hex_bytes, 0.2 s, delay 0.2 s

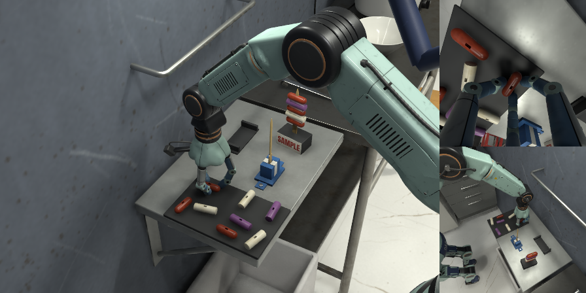R -52 885 897, 0 100 -1, 44 1 90, 28, tips 0 -21 147, 20 11 147, -19 11 147. Base. Camera 1718, -2 65 76, 100 4 0

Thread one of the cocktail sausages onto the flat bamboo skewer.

800800800800800800F1E8008597D57D37EF7D38667CA7C8800800800
